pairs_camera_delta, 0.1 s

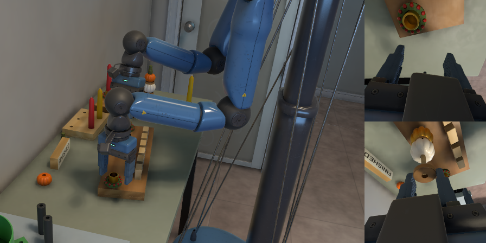R -187 -26 1359, -19 96 21, 94 24 -25, 38. L -185 147 1204, -11 88 45, 91 28 -32, 71. Base. Camera 803, 11 -88 -46

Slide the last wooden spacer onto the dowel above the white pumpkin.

R: position x=-1 y=+4 z=+3 rotation rx=-0.1 ry=+0.0 rz=+0.0 grip=-10 | L: position x=+0 y=+0 z=+0 | base forward=+0 left=+0 turn_left=+0.0
